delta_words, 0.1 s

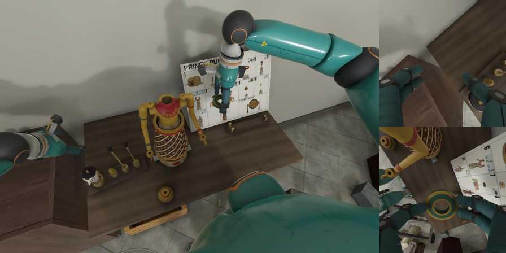R 114 443 410, 0 100 -1, 2 1 100, 47, tips 0 -35 132, 12 29 131, -12 30 131. L -377 521 292, -11 83 55, 90 32 -30, 72, tips 0 45 146, 12 -44 147, -12 -44 146. Base. Camera 709, 2 82 57, 100 -3 0

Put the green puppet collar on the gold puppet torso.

R left 23 up 43 near 8 cw 2 close 15t500506498i500496499m500495499 L down 1 tipaway 0 open 1t500500500i500500500m500500501 B500500500
